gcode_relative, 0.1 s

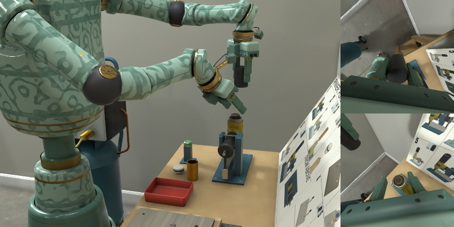R 537 120 980, 44 54 -72, 78 -63 0, 56. L 532 307 1027, -1 0 -100, 71 -70 -1, 46. Base. Camera 701 -1023 1337, -29 91 -31, 96 29 -3

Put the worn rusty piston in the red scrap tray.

T1 G91 G1 X1.0 Y0.1 Z-5.2
T2 G91 G1 X0.0 Y0.0 Z0.0 A0.0 B0.0 C0.0 S36.2
